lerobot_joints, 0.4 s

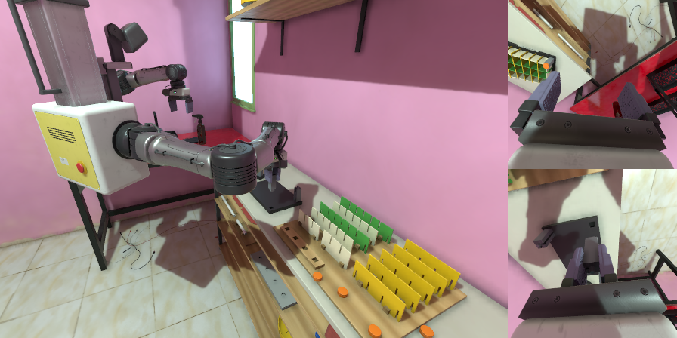R joints 81 105 -81 118 92 -89 -40, 300 -557 155, 0 0 -100, -81 59 0, 21. L joints 113 19 -87 99 113 -97 82, 449 12 336, 0 0 -100, 0 100 0, 94. Torso joints 218. Base. Camera -442 -883 557, 80 44 -41, 48 -88 -1
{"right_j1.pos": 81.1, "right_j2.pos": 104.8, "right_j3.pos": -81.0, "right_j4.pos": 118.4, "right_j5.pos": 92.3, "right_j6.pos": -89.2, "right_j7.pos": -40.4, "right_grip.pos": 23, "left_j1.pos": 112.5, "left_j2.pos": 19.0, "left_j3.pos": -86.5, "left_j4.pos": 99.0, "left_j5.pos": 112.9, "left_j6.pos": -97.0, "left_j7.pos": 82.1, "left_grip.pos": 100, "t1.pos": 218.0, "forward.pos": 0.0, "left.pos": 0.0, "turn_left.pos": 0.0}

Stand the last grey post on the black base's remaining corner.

{"right_j1.pos": 78.0, "right_j2.pos": 103.8, "right_j3.pos": -89.0, "right_j4.pos": 117.8, "right_j5.pos": 87.5, "right_j6.pos": -79.0, "right_j7.pos": -40.0, "right_grip.pos": 0, "left_j1.pos": 112.5, "left_j2.pos": 19.0, "left_j3.pos": -86.5, "left_j4.pos": 99.0, "left_j5.pos": 112.9, "left_j6.pos": -97.0, "left_j7.pos": 82.1, "left_grip.pos": 100, "t1.pos": 218.2, "forward.pos": 0.0, "left.pos": 0.0, "turn_left.pos": 0.0}
